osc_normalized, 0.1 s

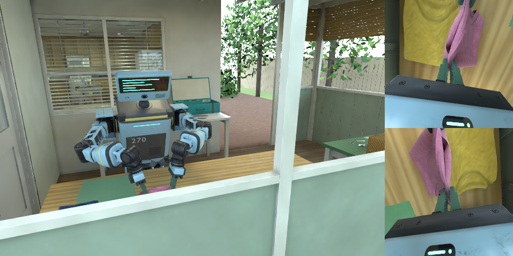R 616 -99 925, 6 26 -96, 100 -3 5, 8. L 625 32 927, 4 -26 -97, -100 3 -5, 8. Base. Camera 1733 -241 1547, -91 32 -26, 33 94 -2

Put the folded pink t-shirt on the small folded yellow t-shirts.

[0.035, 0.003, 0.005, 0.001, -0.029, 0.001, 0.87, 0.039, 0.001, 0.000, 0.008, -0.019, -0.001, 0.86, 0.000, 0.000, 0.000]
